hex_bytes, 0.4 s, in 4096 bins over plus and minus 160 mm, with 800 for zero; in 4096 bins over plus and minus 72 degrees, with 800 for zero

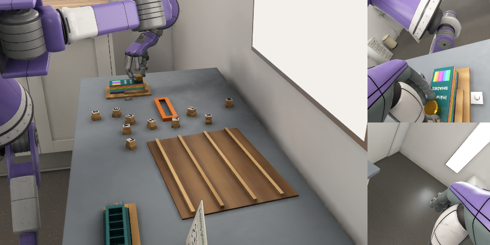R -513 251 656, 0 100 0, 18 0 -98, 96, tips 15 -12 123, 21 106 124, 4 106 125, -13 107 122. L -161 473 1357, 0 100 0, 71 0 70, 23, tips 15 -28 124, 24 -66 125, 7 -66 125, -10 -41 66. Base. Camera 532, -1 43 90, 100 3 0

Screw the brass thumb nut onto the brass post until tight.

8008008008008008000008008008008008008008008008008008008007F77FD8017FB7FFC12CC48057DA7F67FB8188027F98117FD800800800800800800
